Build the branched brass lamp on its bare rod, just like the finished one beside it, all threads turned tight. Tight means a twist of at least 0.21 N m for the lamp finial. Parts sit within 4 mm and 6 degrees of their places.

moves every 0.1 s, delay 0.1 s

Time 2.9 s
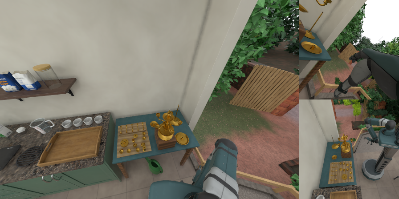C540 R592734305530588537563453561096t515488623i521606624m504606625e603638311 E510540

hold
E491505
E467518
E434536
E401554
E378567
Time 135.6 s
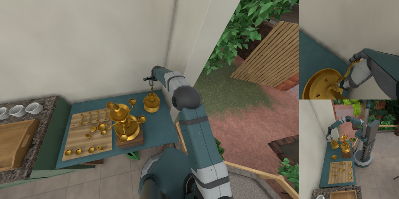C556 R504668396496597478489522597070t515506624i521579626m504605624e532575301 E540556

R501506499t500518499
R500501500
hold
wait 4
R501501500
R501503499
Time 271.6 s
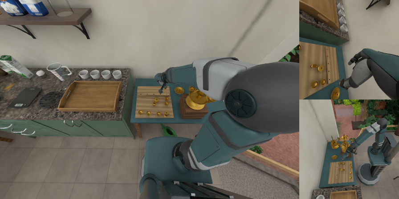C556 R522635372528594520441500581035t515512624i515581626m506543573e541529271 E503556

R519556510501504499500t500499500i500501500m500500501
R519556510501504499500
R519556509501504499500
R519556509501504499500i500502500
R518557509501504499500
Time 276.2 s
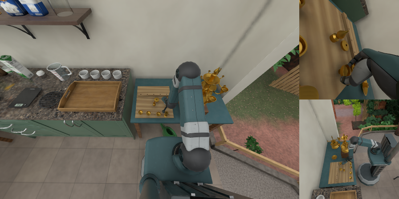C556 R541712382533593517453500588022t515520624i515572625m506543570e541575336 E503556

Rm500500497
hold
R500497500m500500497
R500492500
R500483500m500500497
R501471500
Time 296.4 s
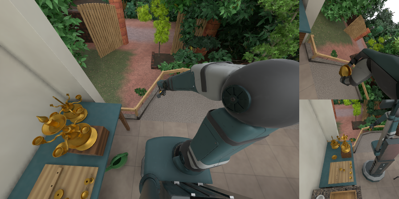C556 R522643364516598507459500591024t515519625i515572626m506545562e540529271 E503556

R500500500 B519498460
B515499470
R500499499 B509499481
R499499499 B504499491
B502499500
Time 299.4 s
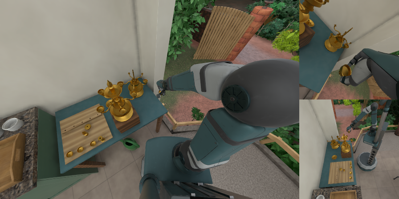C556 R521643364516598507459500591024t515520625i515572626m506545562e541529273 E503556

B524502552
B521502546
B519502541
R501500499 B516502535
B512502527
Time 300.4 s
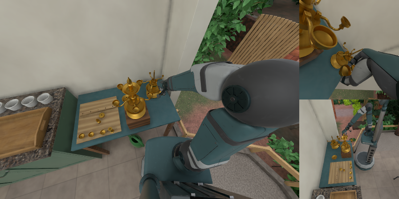C556 R522643364516598507459500591024t515520625i515572626m506545562e541529272 E503556

hold
hold
hold
hold
R498499504 B500500500
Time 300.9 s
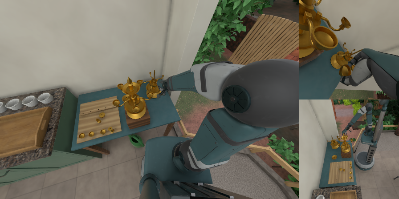C556 R521643364516598507459500591024t515520625i515572626m506545562e541529273 E503556

R495498510500499500500
R490496518500498500500
R485493526500498500500
R481492534500498500500
R478494539500497500500
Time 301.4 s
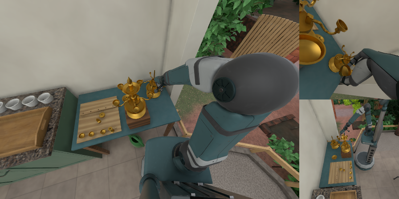C556 R515640376516598508456500590024t515520625i515572626m506545562e538531281 E503556

R477502536500497500500
R477511532500497500500
R477523529500497500500
R478532527501497500500
R484535520
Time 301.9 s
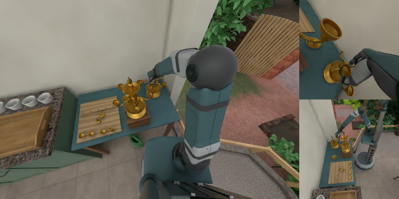C556 R505647392516599507452501588024t515520625i515572626m506545562e533537296 E503556

R491532511
R496523503
R499514500
R500506499501500500500
hold
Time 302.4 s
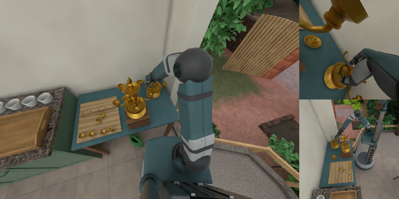C556 R501660396515598508451500587024t515520625i515572626m506545562e529545308 E503556

hold
hold
hold
R500500500
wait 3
R500504501499501500500
R500509501499501501500
R500512501
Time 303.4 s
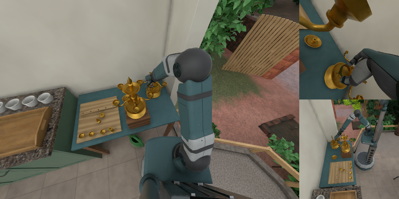C556 R501660396515599508451500587024t515520625i515572626m506545562e529545309 E503556

R500512500
R500510500
R500507500500501500500
R500504500
R500501499500500500500
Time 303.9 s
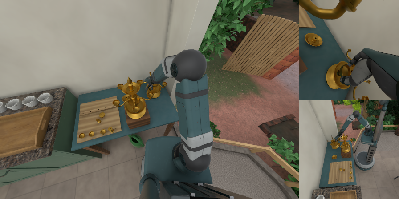C556 R501666397514599508452500588024t515519625i515572626m506545562e528548312 E503556

hold
R500500500
hold
hold
Rt500511498i502490498
Rt500505499i501496499
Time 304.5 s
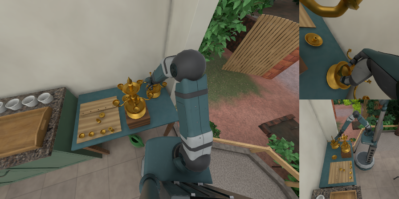C556 R501666397514599508452500588024t515519625i515572626m506545562e528548312 E503556

Rt500499500i500501500
Rt500497500i499502500
Rt500495500i499504500
Rt500491500i500510500m500499504
Rt500494500i500508500m500498507
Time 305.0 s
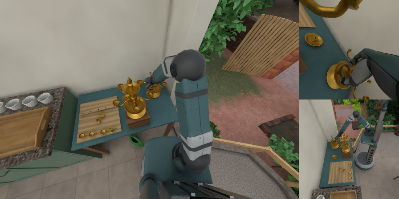C556 R501666397514599508452500588028t515517625i515575626m506545562e528548312 E503556

Rt500497500i501504500m500498507
Rm500500506
Rt500501500m500501505
hold
hold
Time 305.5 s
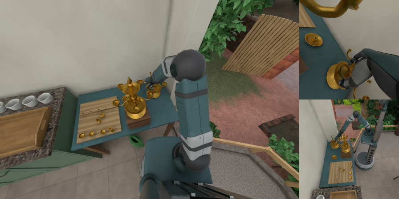C556 R501666397514599508452500588037t515511625i515582626m506543572e528548312 E503556

R500495499m500500501
R499487499
R498476499499500500500
R498465499498500500500
R499454499497501500500
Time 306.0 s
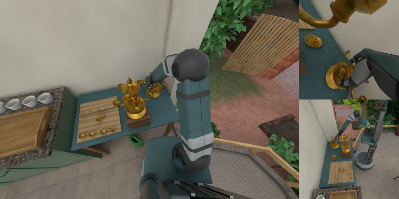C556 R500661396514599507452501588036t515512625i515582626m506543574e528546309 E503556

R500446499495502500500
R499441500492502499500
R497439499491502499500
R490441496491502500500
R481445491492501500500
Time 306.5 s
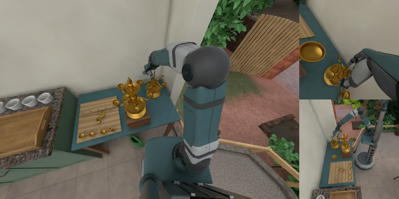C556 R499628395515599495455512588036t515512625i515582626m506543574e532537296 E503556

R469454486493499501500
R459462481495497501500
R452472476497495502500
R448480473499493502500
R446486470500493503500
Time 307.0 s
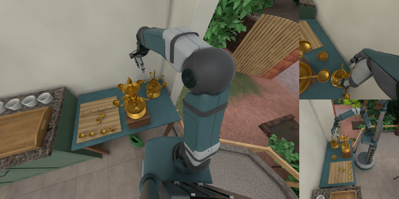C556 R482608386514598486451519585036t515512625i515582626m506543574e529536292 E503556

R445491468500493503500
R446497465500492503500
R448502463501492504500
R450506460501493505500
R453510457501493505500
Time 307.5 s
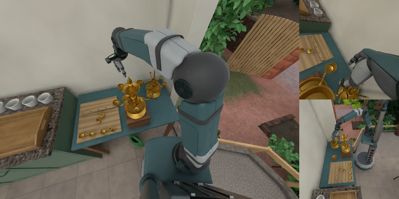C556 R454604370510599489438515577036t515512625i515582626m506543574e523535286 E503556

R456516455500493505500
R460521454500494505500
R463526454500494505500
R466530455500494505500
R469535456499494505500
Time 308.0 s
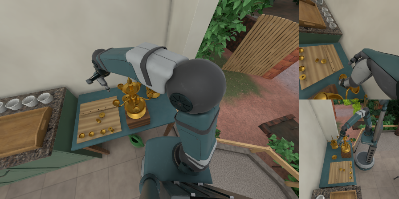C556 R431614347503599490428509569036t515512625i515582626m506543574e518535280 E503556

R471539458499495504500
R473543462499495504500
R475547466499496504500
R477551470499497504500
R478553474499498504500
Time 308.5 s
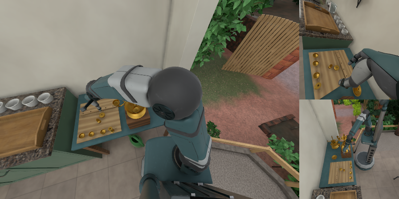C556 R415635326497599489421504561036t515512625i515582626m506543574e509538279 E503556

R479555478499498503500
R481557482499498503500
R484558486499499503500
R486559488
R489560492499500502500
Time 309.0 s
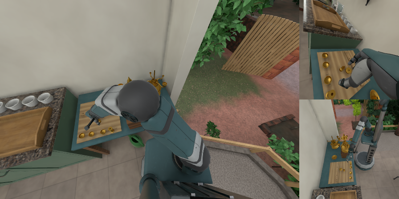C556 R404669315492599487419501558036t515512625i515582626m506543574e487555284 E503556

R491558494
R495551497500500501500
R498541499
R499528500
R500516500
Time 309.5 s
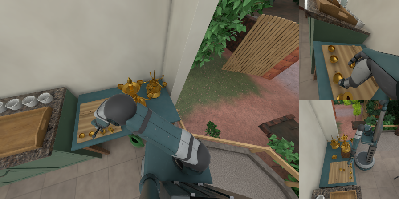C556 R400694312491599486418501558036t515512625i515582626m506543574e476569288 E503556

R501507500
hold
hold
hold
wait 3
R500506500t500502500i500498500
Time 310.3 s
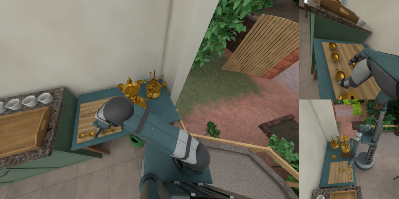C556 R400699312490598486418500558036t515512625i515582626m506543574e474573288 E503556

R500513500t500506499i500494499m500500498
R500521500t500501500i500499500m500500501
R500527500m500500501
R500523500i500502500
R500515500
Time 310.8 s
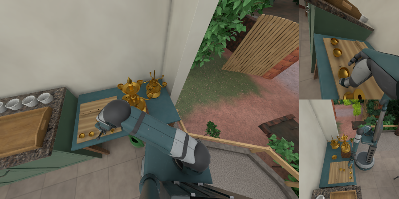C556 R400709312490598486418501558033t515514625i515580626m506543574e471579290 E503556

R501507500
R501503500
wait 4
R500499500
hold
hold
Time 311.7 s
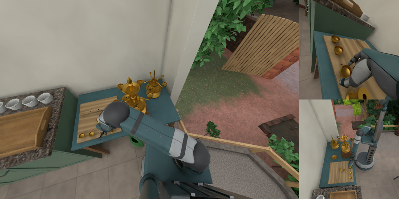C556 R400712312490598486418500558034t515513625i515580625m506543574e470583290 E503556

hold
Rt500506500i500495500
hold
Ri500495500
Rt500504500i500495500
Rt500504500
Rt500502500i500499500
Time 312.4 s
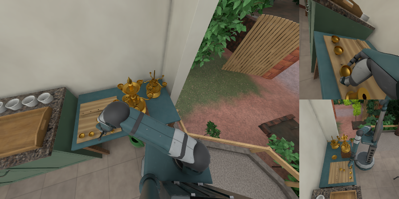C556 R400712312490598486418500558026t515519625i515575625m506543574e470583290 E503556

Rt500505499i500495499m500500498
Rt501509498i501491498m500500497
Rt501510498i501490498m500500497
Rt500511498i501489498m500500497
Rm500500497
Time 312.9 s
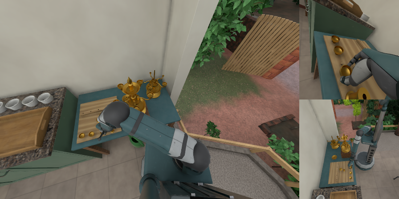C556 R400712312490598486418500558023t516520624i515573625m506543571e470583290 E503556

Rm500500497
Rm500500497
R500496500
R501491500m500500497
R501481500
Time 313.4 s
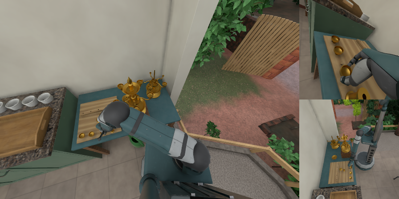C556 R400711312490598486418500558023t515520624i515573625m506544567e470581290 E503556

R500469500m500500497
R500456501
R501446503500501500500
R502440506m500501499
R502438510500502499500
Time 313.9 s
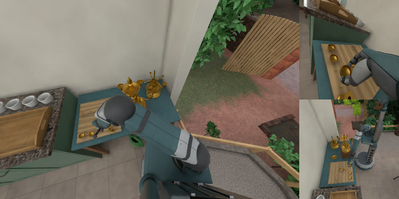C556 R400692313490598486419500558023t515520624i515573625m506544564e477568288 E503556

R503439515499503499500
R504441521499504498500
R506444527499505498500
R508447533499506499500
R511451539500507499500
